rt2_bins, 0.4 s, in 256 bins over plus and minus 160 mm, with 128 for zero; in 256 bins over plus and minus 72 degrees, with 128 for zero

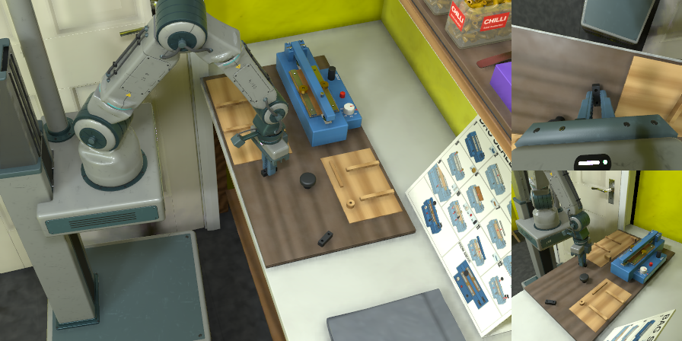R 449 -38 34, 0 0 -100, -36 93 0, 13. Camera 217 -1179 1383, 11 64 -76, 98 -17 0

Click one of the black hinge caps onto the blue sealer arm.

0 138 156 153 128 128 140 255
